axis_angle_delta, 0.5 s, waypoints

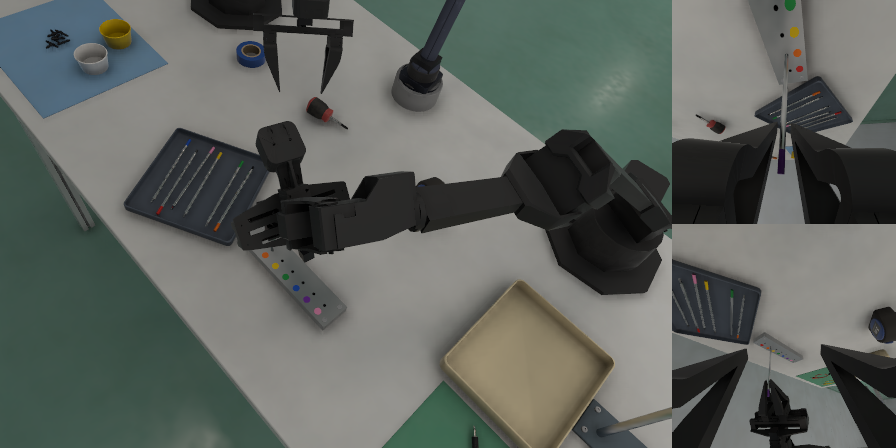R 306 -72 168, 41 40 -82, -71 71 -1, 66. L 493 45 131, -26 -59 -76, 92 -40 0, 12. Camera 785 295 713, -48 -25 -84, -63 77 14

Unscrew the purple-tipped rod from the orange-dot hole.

right position: 0.0 -0.1 -0.1; rotation: -0.82 -0.35 0.45 0.2
left position: 0.0 0.0 -0.6; rotation: 0.04 0.01 1.00 29.2; gripper: 0.0
